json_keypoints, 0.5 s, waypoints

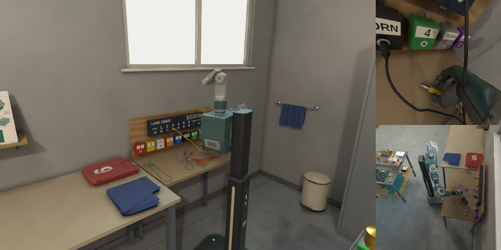R 478 -481 825, 15 8 -99, 45 -89 -1, 22, tips 15 28 124, 24 65 126, 6 66 126, -10 40 66, -22 39 60. Base. Camera -601 1145 1556, 59 -76 -26, -79 -61 0
{"arm": {"points": [459.8, -490.9, 943.1, 467.9, -462.0, 825.0, 487.1, -499.8, 824.7], "thumb": [15.3, 28.1, 124.3], "index": [24.0, 65.3, 125.6], "middle": [6.2, 65.8, 125.6], "ring": [-9.7, 40.0, 65.9], "little": [-21.6, 39.0, 59.7]}, "base": [0.0, 0.0, 0.000]}

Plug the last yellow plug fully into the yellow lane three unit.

{"arm": {"points": [459.6, -490.6, 932.0, 467.5, -461.3, 813.9, 487.1, -499.9, 813.6], "thumb": [15.4, 27.5, 124.6], "index": [23.9, 65.5, 125.6], "middle": [6.2, 66.1, 125.6], "ring": [-9.8, 39.9, 65.9], "little": [-21.4, 39.0, 59.8]}, "base": [0.1, 0.0, 0.000]}
